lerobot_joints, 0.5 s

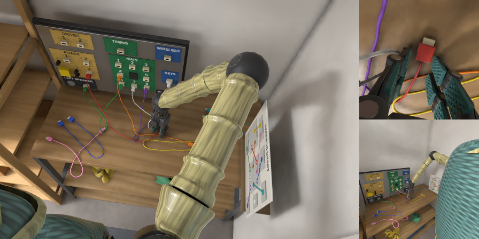R joints 107 40 25 102 -79 -35 96, 664 -338 781, -4 4 -100, -75 -66 0, 34. Torso joints 760. Camera 33 -214 1954, 49 -17 -85, -21 -98 8
{"j1.pos": 107.3, "j2.pos": 39.9, "j3.pos": 24.9, "j4.pos": 102.2, "j5.pos": -78.8, "j6.pos": -35.0, "j7.pos": 95.7, "grip.pos": 30, "t1.pos": 759.7}

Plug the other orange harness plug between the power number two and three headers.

{"j1.pos": 107.3, "j2.pos": 40.0, "j3.pos": 24.9, "j4.pos": 102.1, "j5.pos": -78.6, "j6.pos": -35.1, "j7.pos": 95.5, "grip.pos": 0, "t1.pos": 759.6}
